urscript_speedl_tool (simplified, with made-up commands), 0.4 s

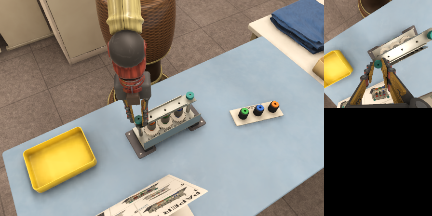R -76 669 427, 0 100 0, 100 0 6, 24. Base. Camera 817, 0 82 57, 100 0 0

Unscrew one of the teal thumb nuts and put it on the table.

speedl(in_tool([0.001, 0.001, -0.002, 0.00, 0.01, -1.94]), a=5)
rq_move(220)
set_base([0.000, 0.000, 0.000])
